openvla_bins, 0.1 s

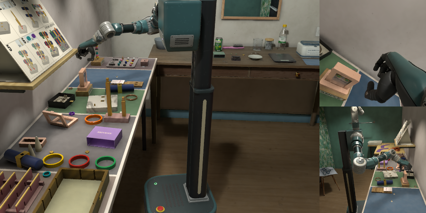R -423 -258 1818, -19 86 46, -98 -21 -2, 17, tips 17 24 107, 17 70 108, 6 44 74, -10 40 66, -21 39 60. Base. Camera 707, 0 -91 -42

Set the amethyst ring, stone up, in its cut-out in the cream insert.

125 129 129 132 115 122 47 128 128 128 128 128 128 128 128 128 128 128 128 128 128 128 128 128 128
